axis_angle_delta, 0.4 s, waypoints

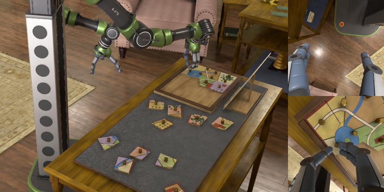R 564 126 855, 0 0 -100, 55 -83 0, 15, tips 0 -17 145, 12 14 146, -12 15 146. L 128 221 738, 16 0 -99, -99 0 -16, 126, tips 0 75 145, 12 -74 147, -12 -74 147. Base. Camera 345 -1796 1826, 0 85 -52, 100 4 6

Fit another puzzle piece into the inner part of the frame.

right position: -6.7 -13.4 1.7; rotation: 0.01 -0.01 -1.00 21.7; gripper: 1.4; thumb: 0.0 0.1 0.0; index: 0.0 0.1 0.0; middle: 0.0 0.1 0.0
left position: 0.0 0.0 0.0
base: 0.0 0.0 0.0
